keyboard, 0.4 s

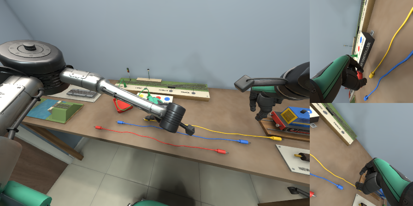R 315 275 229, 23 97 -10, 25 4 97, 13, tips 15 27 124, 15 67 126, 6 44 74, -10 40 66, -22 39 59. L -51 367 316, -62 76 21, -23 8 -97, 9, tips 14 -30 124, 16 -64 126, 6 -43 74, -10 -40 66, -22 -39 60. Base. Head 15 31. Camera 416, -4 68 73, 100 6 0

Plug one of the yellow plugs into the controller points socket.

R> s1 x1 L> f6 e1 x1
